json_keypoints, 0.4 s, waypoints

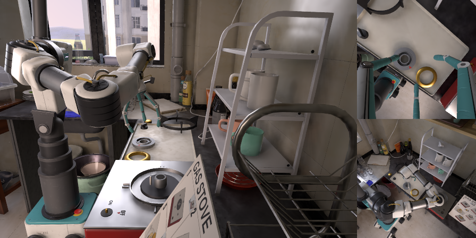R 431 -83 123, 20 7 -98, 11 -99 -4, 111, tips 0 -62 200, 54 31 200, -54 31 200. Base. Camera 511 -1002 465, 6 94 -32, 100 -6 3
{"arm": {"points": [407.0, -90.5, 240.1, 423.7, -17.4, 125.7, 438.1, -147.8, 119.9], "thumb": [0.0, -62.3, 200.0], "index": [53.5, 31.2, 199.9], "middle": [-53.7, 30.7, 199.8]}, "base": [0.0, 0.0, 0.000]}

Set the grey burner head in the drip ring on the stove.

{"arm": {"points": [419.6, -32.5, 180.4, 403.3, 31.8, 60.8, 437.0, -95.2, 60.1], "thumb": [0.0, -62.6, 200.0], "index": [53.8, 31.4, 199.8], "middle": [-54.0, 30.9, 199.8]}, "base": [0.0, -0.1, 0.000]}
